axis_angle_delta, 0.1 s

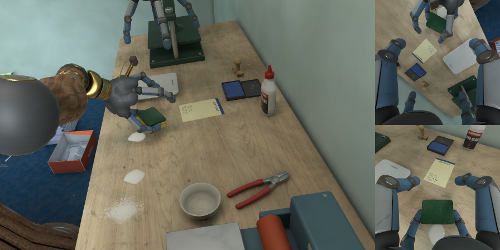R 648 179 923, 66 34 -67, -9 -85 -53, 121, tips 0 -70 179, 70 0 179, 0 70 179, -69 0 178. L 706 290 1125, 3 -2 -100, -99 -12 -2, 195, tips 0 110 179, 110 0 179, 0 -110 179, -110 0 179. Camera 747 -659 1480, -1 79 -61, 99 -9 -12

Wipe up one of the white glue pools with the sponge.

right position: -0.3 0.0 -0.1; rotation: -0.12 0.73 0.67 0.2; gripper: 11.8; thumb: 0.0 0.0 0.0; index: 0.0 0.0 0.0; middle: -0.2 -0.3 0.0; ring: 0.2 0.2 0.0
left position: 0.0 0.0 0.0; rotation: 0.69 -0.72 0.00 0.1
